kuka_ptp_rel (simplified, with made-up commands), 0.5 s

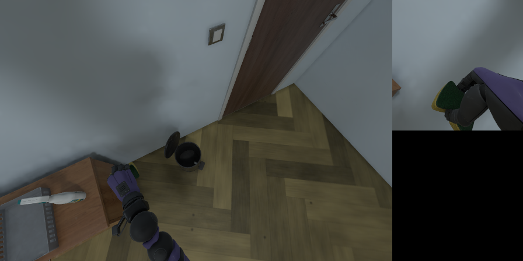R joints -47 -25 134 0 -37 0, 268 306 1098, 39 41 -83, 57 60 56, 39, tips 16 14 123, 20 68 123, 4 67 123, -13 63 121, -28 63 108. Torso joints 443. Base. Camera 255 7 1701, 36 4 -93, 12 -99 0

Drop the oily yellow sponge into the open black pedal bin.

PTP_REL {A1 8.49, A2 5.97, A3 -11.91, A4 -1.22, A5 -1.30, A6 0.68}
GRIP(23.4)
